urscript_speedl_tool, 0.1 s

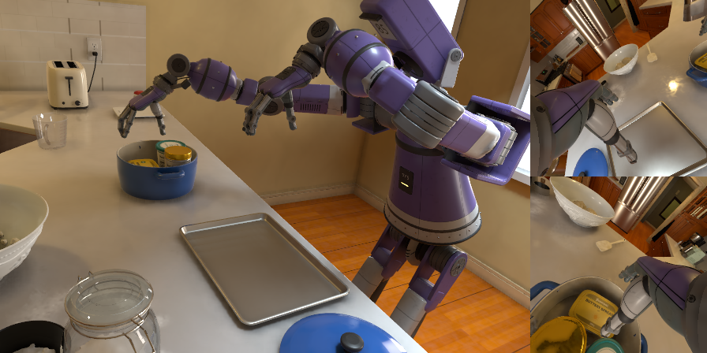R -318 405 1205, 0 100 0, -88 0 -48, 96, tips 15 -10 124, 21 104 125, 4 105 125, -12 105 122. L 42 262 913, 0 100 0, 88 0 47, 96, tips 15 12 123, 21 -106 124, 4 -106 125, -13 -107 122. Camera 588, 4 39 92, 99 -11 0

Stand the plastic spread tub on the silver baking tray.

speedl(in_tool([-0.006, 0.003, 0.012, 0.00, 0.00, 0.00]), a=5) # right
rq_move(0) # right
set_thumb([0.000, 0.000, 0.000]) # right
set_index([0.000, 0.000, 0.000]) # right
set_middle([0.000, 0.000, 0.000]) # right
set_ring([0.000, 0.000, 0.000]) # right
speedl(in_tool([-0.001, 0.000, 0.000, 0.00, 0.00, 0.00]), a=5) # left
rq_move(0) # left
set_thumb([0.000, 0.000, 0.000]) # left
set_index([0.000, 0.000, 0.000]) # left
set_middle([0.000, 0.000, 0.000]) # left
set_ring([0.000, 0.000, 0.000]) # left
